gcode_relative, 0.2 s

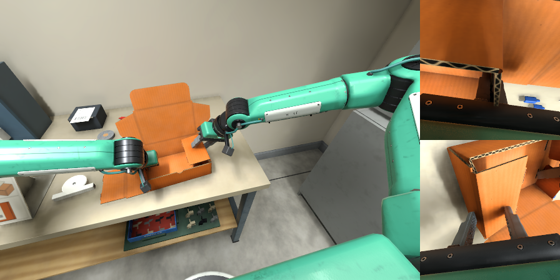R 574 -90 84, 32 50 -80, -21 87 45, 47. L 577 122 18, 51 2 -86, -4 100 0, 2. Base. Camera 133 -20 528, 71 -17 -69, -23 -97 0

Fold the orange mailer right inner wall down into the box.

T1 G91 G1 X3.6 Y3.5 Z-14.0 A-9.1 B-2.6 C-1.9 S42.0
T2 G91 G1 X0.0 Y0.0 Z0.0 A0.0 B0.0 C0.0 S0.0
